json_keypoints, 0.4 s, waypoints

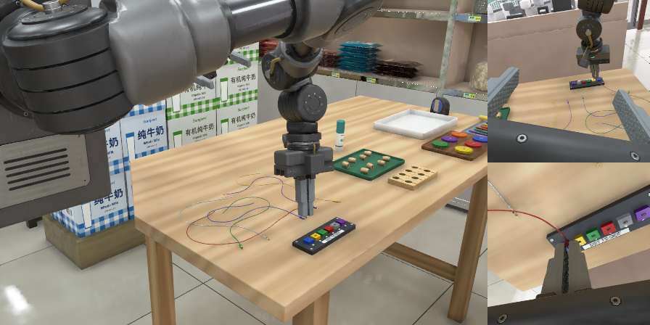R 532 -168 65, -11 -21 -97, 97 -24 -6, 3. L 621 179 278, 0 -99 -16, -94 6 -34, 110. Camera -103 -704 479, 62 70 -36, 75 -66 0
{"right": {"points": [544.9, -142.8, 182.0, 520.2, -165.0, 66.1, 542.8, -170.5, 64.6]}, "left": {"points": [620.9, 297.2, 297.3, 559.7, 182.4, 256.2, 681.6, 175.0, 300.8]}}

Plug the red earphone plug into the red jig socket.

{"right": {"points": [573.1, -152.5, 160.5, 557.6, -156.2, 40.9, 582.8, -156.6, 40.3]}, "left": {"points": [620.7, 297.2, 297.7, 559.5, 182.4, 256.7, 681.4, 175.0, 301.3]}}
